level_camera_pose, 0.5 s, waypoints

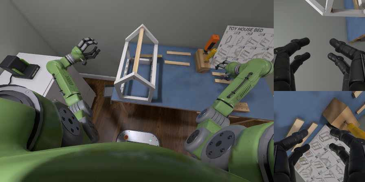R 568 595 439, 14 82 55, -54 -40 74, 44, tips 19 -30 147, 18 30 147, -18 30 147, -18 -30 147. L -262 493 557, 74 0 68, 0 100 0, 40, tips 18 28 146, 18 -28 146, -18 -28 147, -18 28 147. Base. Camera 726, 0 90 44, 100 0 0
R642649360514582555446460574044t500500500i500500500m500500500r500500500 L434623389574500568500600500040t500500500i500500500m500500500r500500500 B500500500

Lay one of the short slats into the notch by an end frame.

R671660357567570527471491595044 L435623389574500567500600500040t500501500
